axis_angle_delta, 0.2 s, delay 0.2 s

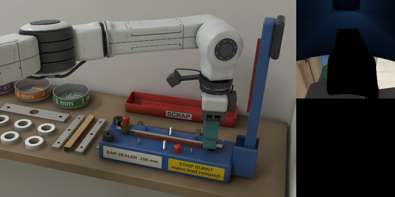R 737 -481 79, 0 0 -100, -100 -1 0, 30. Camera -92 -416 618, 88 8 -48, 10 -99 3

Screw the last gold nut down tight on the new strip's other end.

position: -0.6 -0.2 0.0; rotation: 0.00 0.00 1.00 42.1; gripper: 1.3
